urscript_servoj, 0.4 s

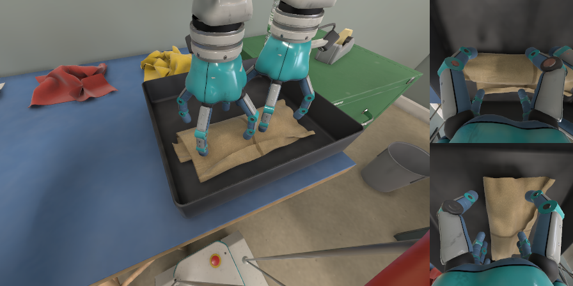R joints 47 59 -64 126 65 -86 -60, 332 -241 42, 0 0 -100, -70 72 1, 100, tips 0 -57 123, 57 0 123, 0 56 123, -57 0 123. L joints 75 -5 -78 73 -110 85 46, 332 -126 41, 0 0 -100, 69 -72 0, 102, tips 0 57 123, 58 0 123, 0 -58 123, -57 0 123. Torso joints 467. Base. Head -26 52. Camera 144 -33 253, 56 -27 -78, -44 -90 0
servoj([0.8147, 1.0354, -1.1208, 2.2007, 1.1410, -1.4968, -1.0543]) # right
rq_move(53) # right
set_thumb([0.000, -0.057, 0.123]) # right
set_index([0.057, 0.000, 0.123]) # right
set_middle([0.000, 0.056, 0.123]) # right
set_ring([-0.057, 0.000, 0.123]) # right
servoj([1.3151, -0.0826, -1.3643, 1.2794, -1.9193, 1.4867, 0.8001]) # left
rq_move(49) # left
set_thumb([0.000, 0.057, 0.123]) # left
set_index([0.058, 0.000, 0.123]) # left
set_middle([0.000, -0.058, 0.123]) # left
set_ring([-0.057, 0.000, 0.123]) # left
set_torso([0.467])
set_base([0.000, 0.000, 0.0000])
set_head([-0.4501, 0.9007])

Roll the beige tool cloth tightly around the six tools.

servoj([0.7915, 1.0179, -1.1423, 2.1711, 1.1009, -1.4721, -1.0667]) # right
set_middle([0.000, 0.057, 0.123]) # right
servoj([1.2908, -0.0938, -1.3907, 1.2510, -1.9369, 1.4559, 0.7884]) # left
rq_move(48) # left
set_thumb([0.000, 0.058, 0.123]) # left
set_middle([0.000, -0.057, 0.122]) # left
set_base([0.000, 0.000, 0.0002])
